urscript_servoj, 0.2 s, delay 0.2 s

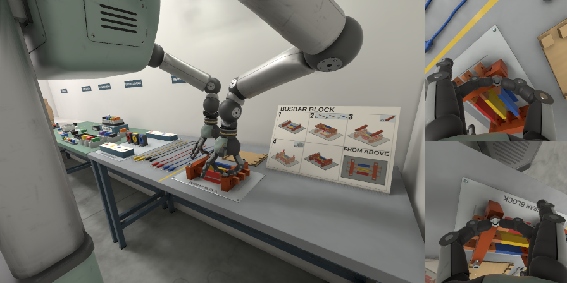R joints 59 31 -95 104 -69 -25 42, 383 -83 66, -5 11 -99, -42 90 12, 11, tips 0 -16 129, 23 78 145, 0 13 130, -23 84 143. L joints 78 11 -117 71 -65 0 -68, 522 98 66, -8 8 -99, 76 -64 -11, 12, tips 0 17 129, 23 -81 144, 0 -13 130, -23 -84 143. Torso joints 892. Base. Camera -135 -451 387, 75 60 -29, 61 -79 -7
servoj([1.0346, 0.5410, -1.6532, 1.8067, -1.2108, -0.4439, 0.7269]) # right
rq_move(232) # right
set_thumb([0.000, -0.016, 0.129]) # right
set_index([0.023, 0.078, 0.145]) # right
set_middle([0.000, 0.013, 0.130]) # right
set_ring([-0.023, 0.084, 0.143]) # right
servoj([1.3641, 0.1892, -2.0352, 1.2336, -1.1375, -0.0042, -1.1840]) # left
rq_move(231) # left
set_thumb([0.000, 0.017, 0.129]) # left
set_index([0.023, -0.081, 0.144]) # left
set_middle([0.000, -0.013, 0.130]) # left
set_ring([-0.023, -0.084, 0.143]) # left
set_torso([0.892])
set_base([0.000, 0.000, 0.0000])

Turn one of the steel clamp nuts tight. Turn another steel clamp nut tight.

servoj([0.9098, 0.5675, -1.5354, 1.8603, -1.2426, -0.6373, 1.5980]) # right
rq_move(255) # right
set_thumb([0.000, -0.008, 0.123]) # right
set_middle([0.000, -0.003, 0.121]) # right
set_ring([-0.023, 0.081, 0.144]) # right
servoj([1.4653, 0.1293, -2.2354, 1.3407, -0.9971, -0.0087, -1.9231]) # left
rq_move(255) # left
set_thumb([0.000, 0.007, 0.123]) # left
set_index([0.023, -0.082, 0.144]) # left
set_middle([0.000, 0.003, 0.121]) # left
set_ring([-0.023, -0.088, 0.141]) # left
set_base([0.000, 0.000, -0.0005])
